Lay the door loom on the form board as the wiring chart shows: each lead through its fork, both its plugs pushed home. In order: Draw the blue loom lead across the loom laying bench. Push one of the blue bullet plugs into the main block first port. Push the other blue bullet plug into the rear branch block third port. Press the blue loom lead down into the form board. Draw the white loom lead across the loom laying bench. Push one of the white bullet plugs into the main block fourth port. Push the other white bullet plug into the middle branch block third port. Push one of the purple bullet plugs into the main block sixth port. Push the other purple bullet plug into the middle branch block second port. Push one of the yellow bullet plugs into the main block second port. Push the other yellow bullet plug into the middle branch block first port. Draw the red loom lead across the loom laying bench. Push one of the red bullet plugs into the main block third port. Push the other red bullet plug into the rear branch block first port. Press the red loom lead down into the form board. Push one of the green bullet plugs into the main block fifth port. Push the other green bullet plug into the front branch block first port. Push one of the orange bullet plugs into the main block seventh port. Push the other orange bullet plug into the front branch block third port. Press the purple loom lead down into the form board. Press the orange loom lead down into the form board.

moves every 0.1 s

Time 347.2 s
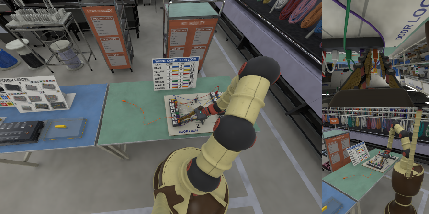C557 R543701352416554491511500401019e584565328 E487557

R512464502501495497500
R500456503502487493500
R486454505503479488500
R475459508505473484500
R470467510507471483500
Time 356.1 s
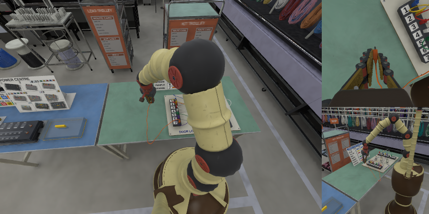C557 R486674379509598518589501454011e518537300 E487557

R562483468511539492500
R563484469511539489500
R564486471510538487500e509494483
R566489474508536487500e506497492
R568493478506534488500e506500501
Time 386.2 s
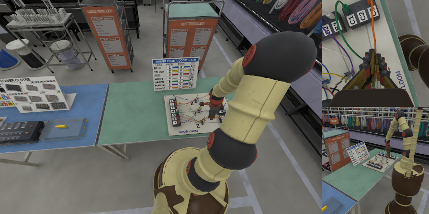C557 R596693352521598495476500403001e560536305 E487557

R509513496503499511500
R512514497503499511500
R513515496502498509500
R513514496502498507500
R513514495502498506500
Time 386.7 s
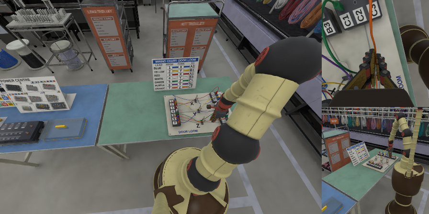C557 R602701350504600499479500402001e571540308 E487557

R514512496502497506500
R516510496501497505500
R517507497501498504500
R518504497501498503500
R517500497
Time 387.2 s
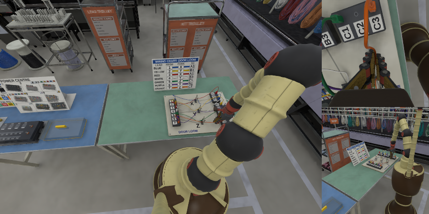C557 R610706349496600501483500401001e581544309 E487557

R515497497500498500500
R511496498
R507496498
hold
hold
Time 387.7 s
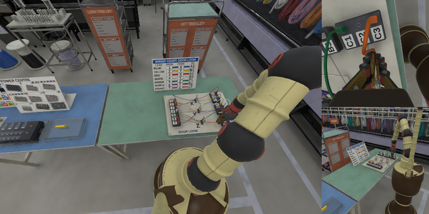C557 R615705348496600501484500401001e584545308 E487557

hold
R500498499500500500529
hold
hold
hold
hold
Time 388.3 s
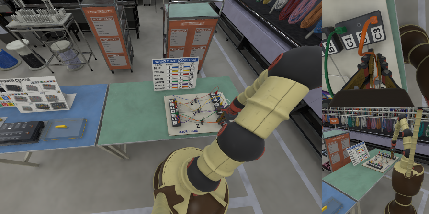C557 R615705348496600501484500401009e584545308 E487557

hold
hold
hold
R499497499
R498492499
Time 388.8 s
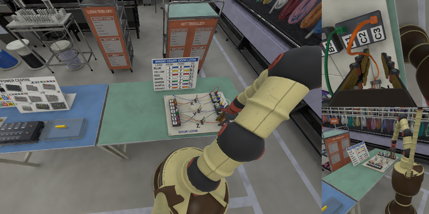C557 R615705348496600501484500401030e584545308 E487557

R496484499
R493472498
R489463497
R485459497
R480460497
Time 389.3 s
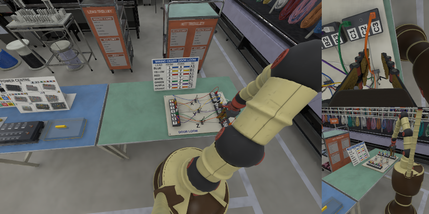C557 R611691348497600501484500401030e575536300 E487557

R476463497
R473467498500499502540
R469477503500498508540
R466486511501497516540
R469495522502495528540
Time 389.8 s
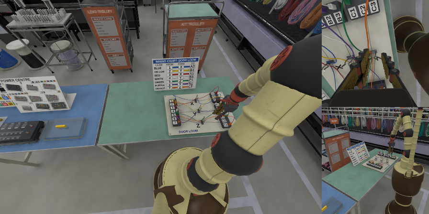C557 R597677350487599501487500401030e566530293 E487557

R474499531503493539540
R481501535503492543540
R486500532503493542540
R490499523502495532540
R492499514502497522500
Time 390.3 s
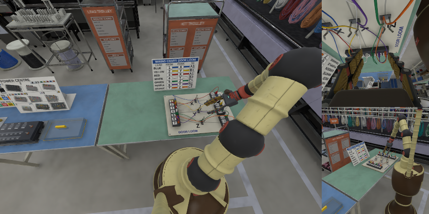C557 R587677364430572499499499400068e588549311 E487557

R494498506501499511500
hold
R499499499501500501500
hold
hold
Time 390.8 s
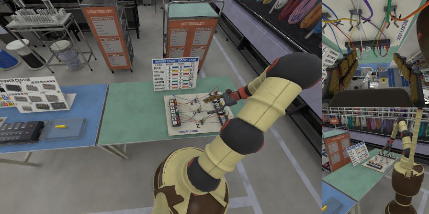C557 R586677367424564499501500400090e593554315 E487557

R500499499
hold
hold
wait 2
R504494502500500499540
R511488505500501498540
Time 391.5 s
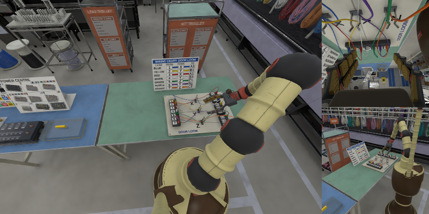C557 R587677367424565499501500400090e593554315 E487557

R524480511500501496540
R534476517500501495540
R544478523500501494540
R548485525500502493539
R549490525500502493500
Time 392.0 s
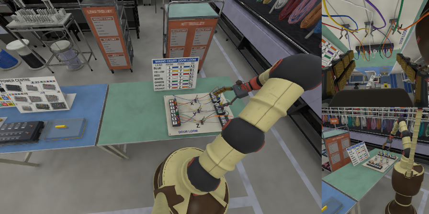C557 R605668377430571501499500400107e596555315 E487557

R545493522500502493500
R533495517500501494500
R521497511501501496500
R509498504
hold
